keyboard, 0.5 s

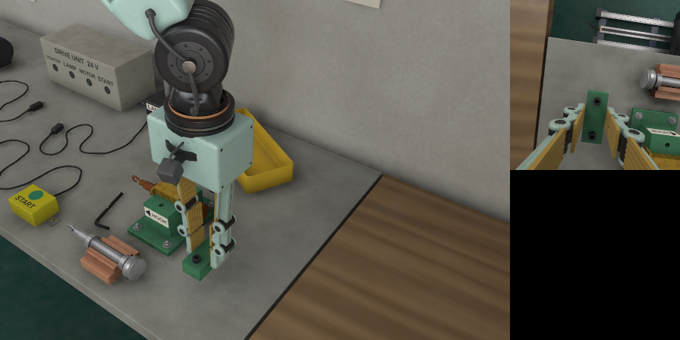R -70 606 569, -1 100 1, -82 -1 58, 35. Camera 1482, 1 62 78, 100 -1 0

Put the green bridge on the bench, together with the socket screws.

> f31 s1 x5
